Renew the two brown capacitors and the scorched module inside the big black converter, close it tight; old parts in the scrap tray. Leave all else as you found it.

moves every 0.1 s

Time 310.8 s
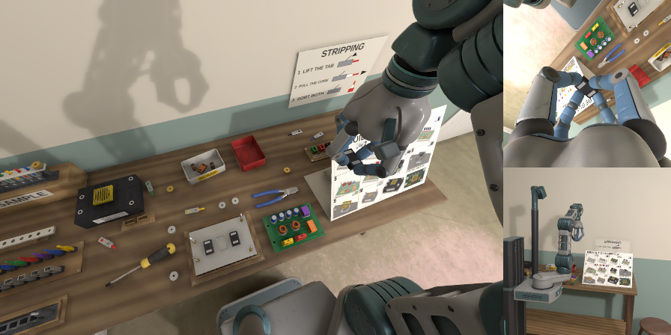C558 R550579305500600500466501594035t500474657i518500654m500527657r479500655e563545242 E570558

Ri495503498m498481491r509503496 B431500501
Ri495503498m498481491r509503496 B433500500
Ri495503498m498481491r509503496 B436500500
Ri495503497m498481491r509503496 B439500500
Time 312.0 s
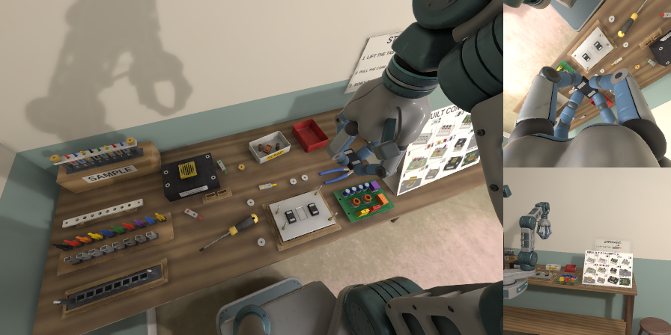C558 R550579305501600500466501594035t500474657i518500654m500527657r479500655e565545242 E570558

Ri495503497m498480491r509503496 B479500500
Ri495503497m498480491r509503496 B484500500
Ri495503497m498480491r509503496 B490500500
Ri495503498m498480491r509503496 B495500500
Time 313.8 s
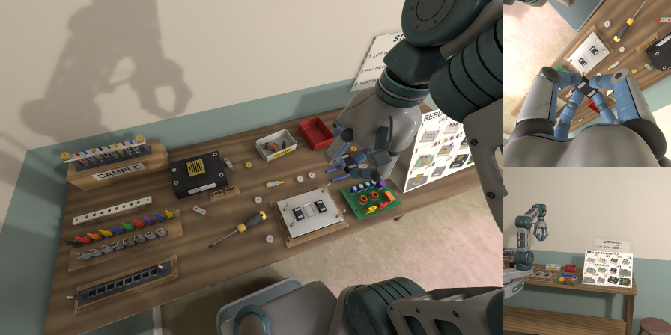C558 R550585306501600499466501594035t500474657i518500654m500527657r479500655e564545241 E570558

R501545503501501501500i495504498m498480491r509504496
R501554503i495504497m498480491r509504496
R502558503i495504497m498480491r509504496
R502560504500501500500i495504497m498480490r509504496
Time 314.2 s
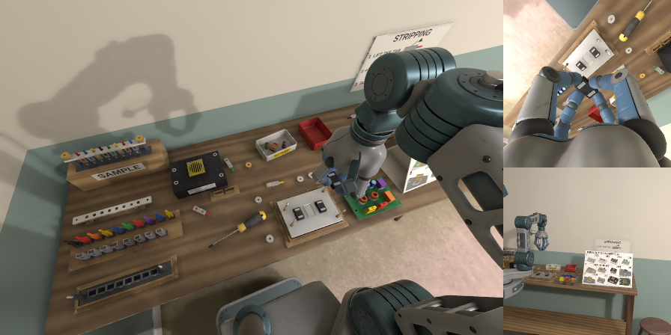C558 R550608307500600500467500594035t500474657i518500654m500527657r479500655e567545237 E570558

R501560504i495504498m498480491r509504496
R501561504i495504498m498480491r509504496
R501559504i495504498m498480491r509504496
R502554504501501500500i495504498m498480491r509504496
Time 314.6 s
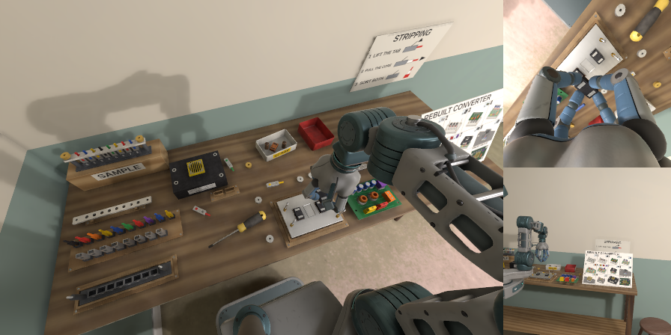C558 R550630309500600499468501595035t500474657i518500654m500527657r479500655e566545242 E570558

R501544503i495504498m498480491r509504496
R501531502i495504497m498480490r509504496
R501519501i495504497m498480490r509504496
Ri495504497m498480490r509504496
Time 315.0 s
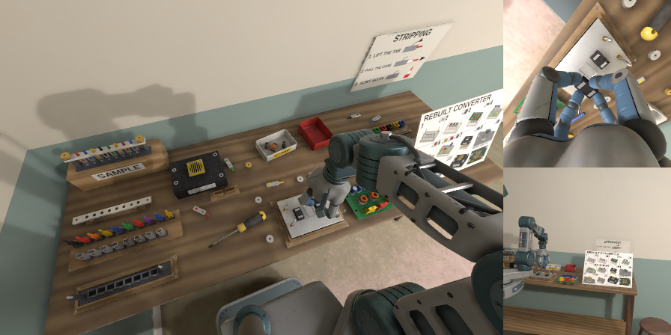C558 R551644310500600500469500595035t500474657i518500654m500527657r479500655e565546247 E570558

R500502500i495504498m498480491r509504496
Ri495504498m498480491r509504496
Ri495504498m498480491r509504496
Ri495504498m498480491r509504496
Ri495504498m498480491r509504496
Ri495504498m498480491r509504496
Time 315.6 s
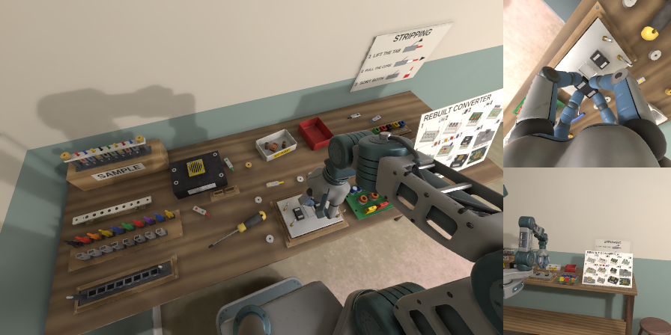C558 R551645310500600500469500595035t500474657i518500654m500527657r479500655e565546247 E570558

Ri495504497m498480490r509504496
Ri495504497m498480490r509504496
Ri495504497m498480490r509504496
Rt500509497i503500500r497500500
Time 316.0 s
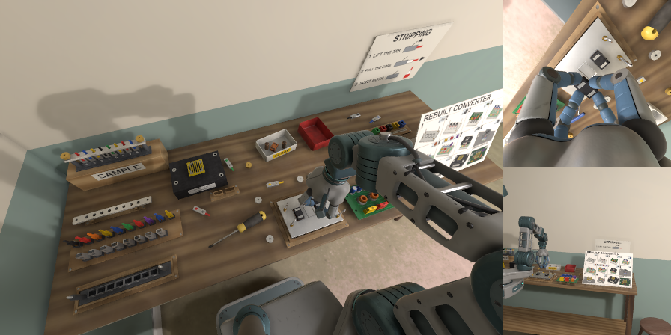C558 R551645310500600500469500595035t500474657i518500654m500527656r479500655e565546247 E570558

hold
Ri506500502r492500503
Rt500511496i507500503m500482492r492500503
Rt500511495i507500503r492500502
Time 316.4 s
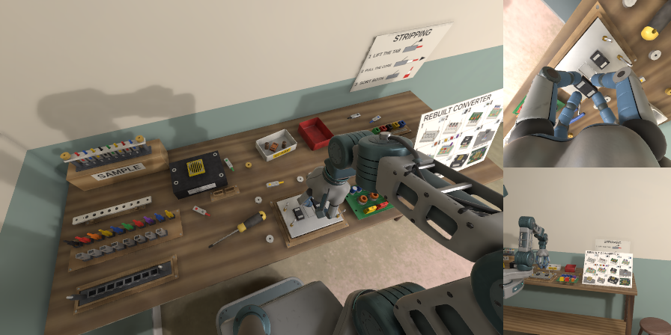C558 R551645310500600500469500595035t500473658i524500656m500526656r471500658e565546247 E570558

Ri508500502r492500502
Ri508500502r492500502
Ri508500502r492500502
Ri508500502r492500502
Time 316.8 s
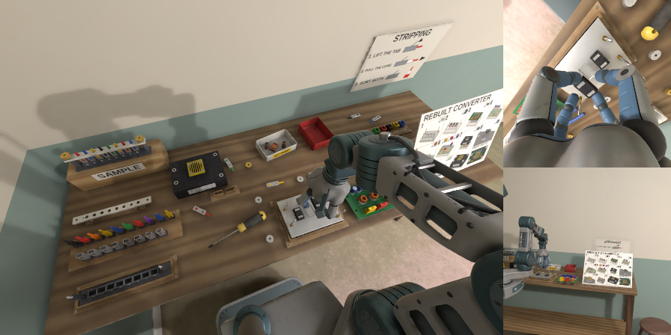C558 R551645310500600500469500595035t500473657i533500658m500526656r462500660e565546247 E570558

Ri508500502r492500502
Ri508500502r492500501
Ri508500502r492500501
hold
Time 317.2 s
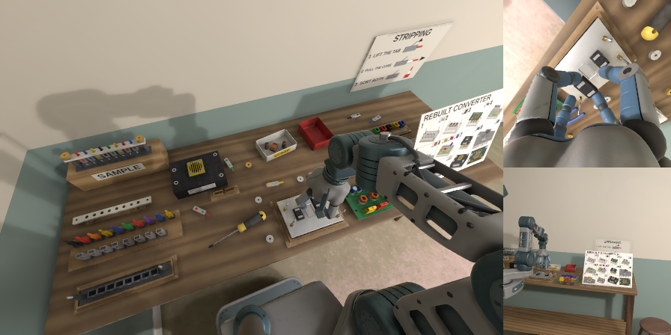C558 R551645310500600500469500595035t500473657i541500660m500526656r454500661e565546247 E570558

hold
Ri503500499r497500499
Ri508500501r492500500
Ri508500501r492500500
Ri508500500r492500500
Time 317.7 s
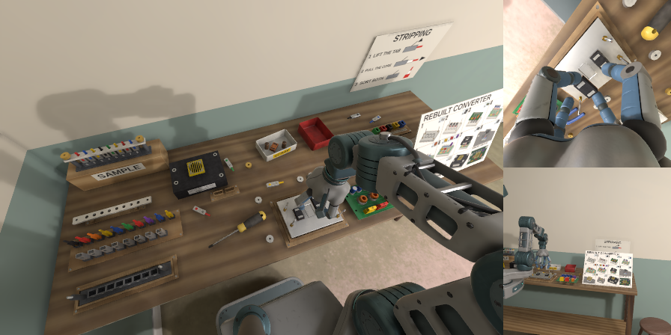C558 R551645310500600500469500595035t500473657i549500661m500526656r446500661e565546247 E570558

Ri508500500r492500500
Ri508500500r492500500
Ri508500500r492500499
Ri508500500r492500499
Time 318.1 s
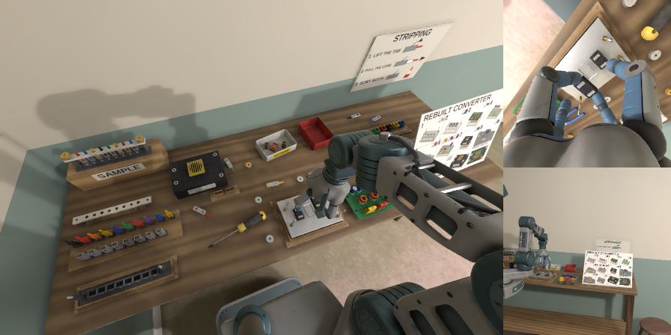C558 R551645310500600500469500595035t500473657i558500661m500526656r437500661e565546247 E570558

Ri508500499r492500499
Ri508500499r492500499
hold
hold
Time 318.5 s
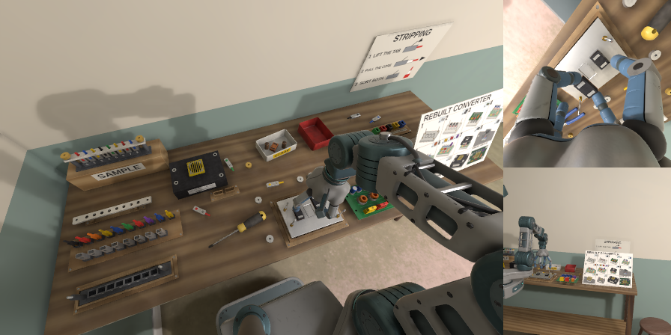C558 R551645310500600500469500595035t500473657i566500660m500526656r429500660e565546247 E570558

Ri508500499r495500500
Ri508500499r492500498
Ri508500498r492500498
Ri508500498r492500498
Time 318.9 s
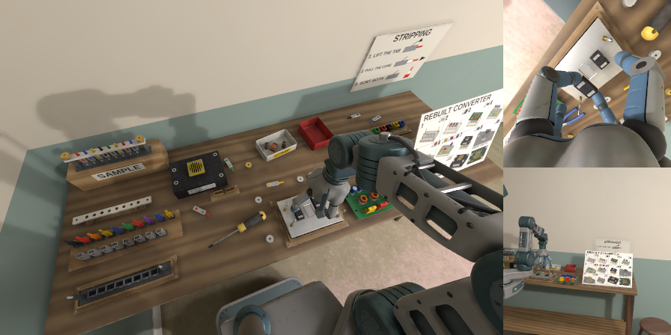C558 R551645310500600500469500595035t500473657i574500659m500526656r422500659e565546247 E570558

Ri508500498r492500498
Ri508500498r492500498
Ri508500498r492500497
Ri508500497r492500497
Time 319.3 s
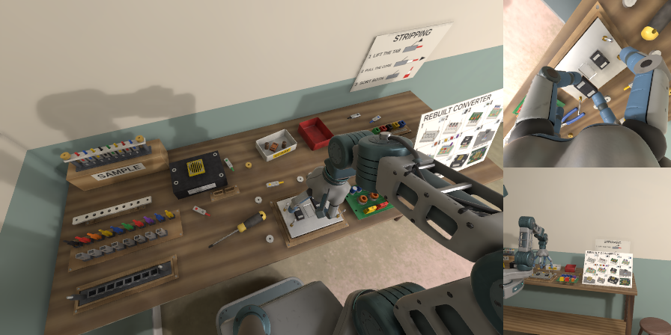C558 R551645310500600500469500595035t500473657i583500657m500526656r413500657e565546247 E570558

Ri508500497r492500497
hold
hold
Ri498500501r499500500
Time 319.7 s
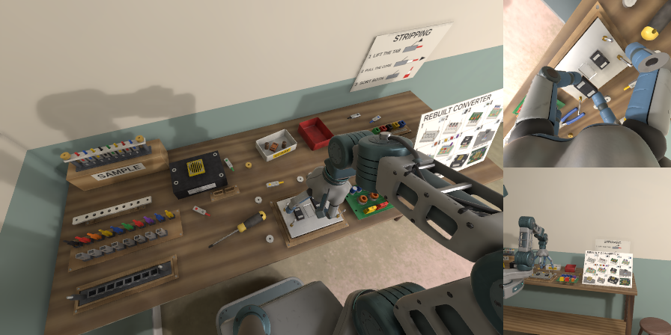C558 R551645310500600500469500595035t500473657i590500654m500526656r405500654e565546247 E570558

Ri508500497r492500496
hold
Rr492500496
Ri508500496r492500496
